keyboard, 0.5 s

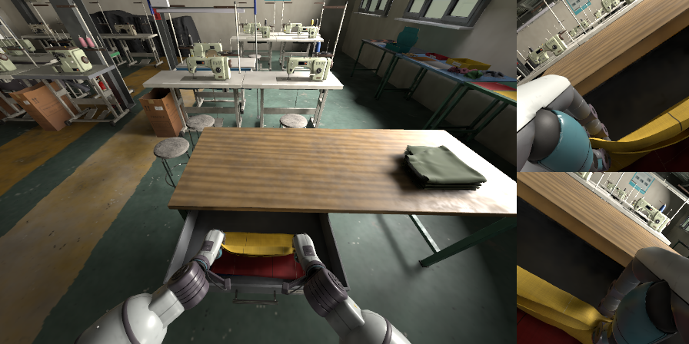R 155 720 270, 1 96 28, 2 -28 96, 0, tips 20 50 154, 28 68 155, 4 65 155. L -157 721 287, 1 96 29, -5 29 -96, 0, tips 19 -54 152, 29 -71 153, 6 -69 153. Base. Head 0 45. Camera 1472, 0 71 71, 100 0 0

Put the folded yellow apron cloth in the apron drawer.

R> f8 s9 i1 L> f7 s10 i1
